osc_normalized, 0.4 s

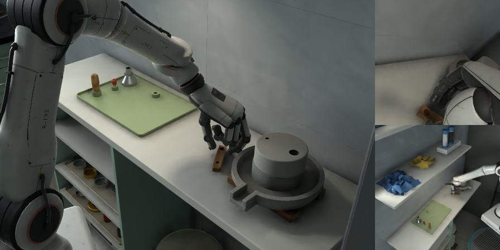R 589 207 38, 0 0 -100, 78 -63 -1, 32, tips 21 40 176, 34 94 178, 9 93 178, -14 57 94, -30 55 85. Camera 92 -653 728, 35 77 -53, 91 -42 0

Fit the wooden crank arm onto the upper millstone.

[-0.007, -0.007, -0.015, -0.008, -0.002, 0.007, 0.52, 0.000, 0.000, 0.000, 0.000, 0.000, 0.000, 0.000, 0.000, 0.000, 0.000, 0.000, 0.000, 0.000, 0.000, 0.000]
